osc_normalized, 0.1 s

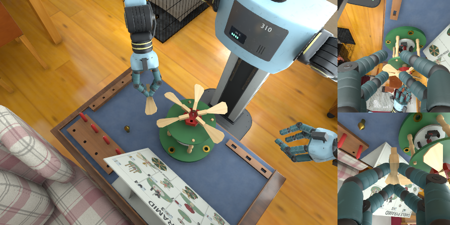R 479 -129 255, 30 40 -87, -79 61 1, 5, tips 19 -10 130, 19 11 131, -19 5 130, -19 -5 130. L 330 287 266, 6 -62 -79, 99 15 -5, 17, tips 18 16 131, 19 -16 131, -19 -15 131, -19 16 131. Base. Camera 727 169 884, -34 -28 -90, -68 73 3

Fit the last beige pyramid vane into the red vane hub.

[-0.010, 0.138, 0.012, -0.001, 0.005, -0.103, 1.00, 0.000, 0.000, 0.000, 0.000, 0.000, 0.000, 0.000, 0.000, 0.000, 0.000, 0.000, 0.000, 0.000, 0.000, 0.000, 0.000, 0.000, 0.000, 0.71, 0.000, 0.000, 0.000, 0.000, 0.000, 0.000, 0.000, 0.000, 0.000, 0.000, 0.000, 0.000, 0.000, 0.000, 0.000]
